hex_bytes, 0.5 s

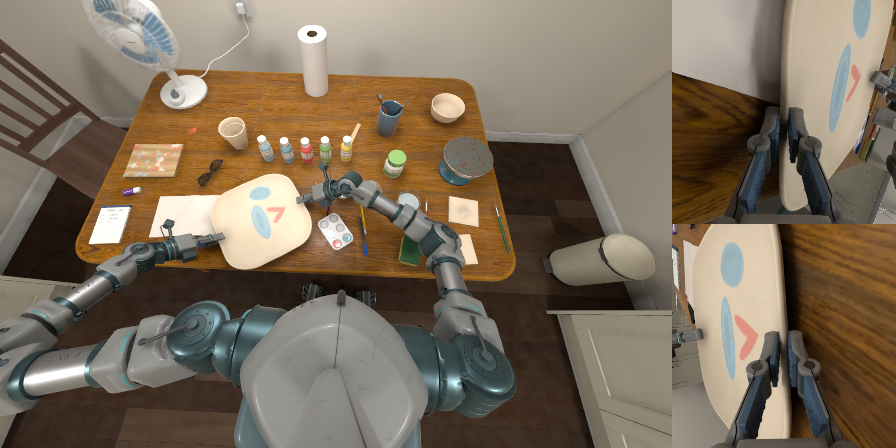R -125 757 386, -79 61 5, 60 75 29, 7. L -407 758 238, 60 65 46, 59 -75 30, 7. Base. Camera 781, 0 93 36, 100 0 0

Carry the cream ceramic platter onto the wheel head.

81C79F7AD800800800FFF81285D7AA7FB809801FFF800800800
